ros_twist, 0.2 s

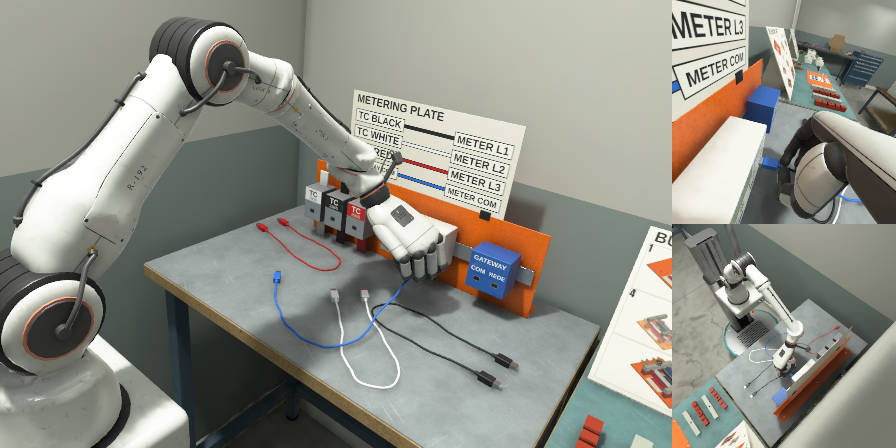R 754 -139 72, 36 -5 -93, -16 -99 0, 0, tips 23 54 155, 26 77 158, 9 62 105, -14 57 94, -31 55 84. Base. Camera -100 -543 596, 72 55 -42, 63 -77 8

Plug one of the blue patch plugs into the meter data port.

twist: {linear: {x: 0.030, y: 0.001, z: 0.000}, angular: {x: 0.00, y: 0.01, z: -0.06}}
gripper: {position: 0.000}
thumb: {thumb_x: 0.006, thumb_y: 0.046, thumb_z: -0.023}
index: {index_x: 0.009, index_y: -0.040, index_z: -0.026}
middle: {middle_x: 0.001, middle_y: -0.005, middle_z: -0.025}
ring: {ring_x: 0.000, ring_y: 0.000, ring_z: -0.020}
little: {little_x: 0.004, little_y: 0.005, little_z: -0.021}
cmd_vel: {linear: {x: 0.000, y: 0.000}, angular: {z: 0.00}}
